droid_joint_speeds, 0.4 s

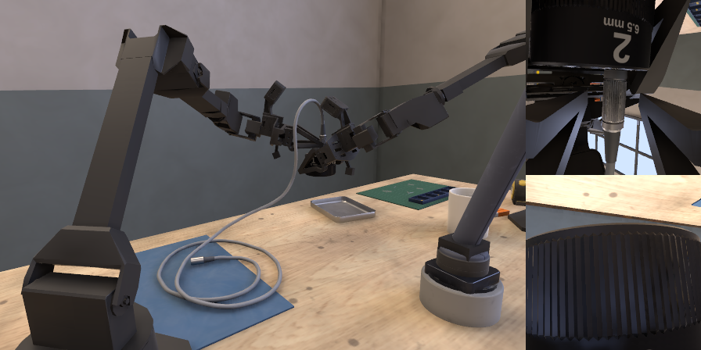R joints 69 20 98 -79 34 98, 363 16 153, 76 44 -48, -50 86 0, 62. L joints 38 34 73 78 82 -106, 351 -3 210, -53 -81 -24, 83 -55 2, 36. Camera -258 422 294, 89 -41 -21, -43 -90 -4

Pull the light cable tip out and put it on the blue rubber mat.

[-0.02, 0.00, 0.00, 0.01, 0.01, 0.01, 0.12, 0.04, 0.04, -0.04, 0.02, -0.05, 0.03, 0.84]
